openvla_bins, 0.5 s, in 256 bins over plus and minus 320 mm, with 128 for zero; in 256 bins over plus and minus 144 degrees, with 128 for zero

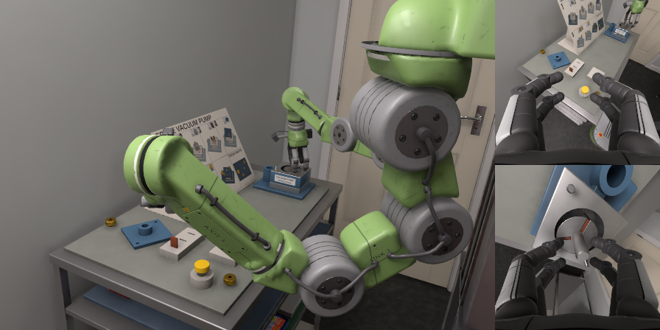R 186 -2 1507, 10 86 50, -12 -49 86, 39, tips 19 -28 147, 18 28 147, -18 28 146, -18 -28 147. L -136 55 789, -8 22 97, 100 -3 9, 43, tips 18 30 146, 18 -30 147, -18 -30 147, -18 30 147. Base. Camera 644, 5 -93 -36

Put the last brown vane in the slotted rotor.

129 116 124 128 128 128 80 128 128 128 128 128 128 128 128 128 128 128 128 128 128 128 128 128 128 88 128 128 128 128 128 128 128 128 128 128 128 128 128 128 128
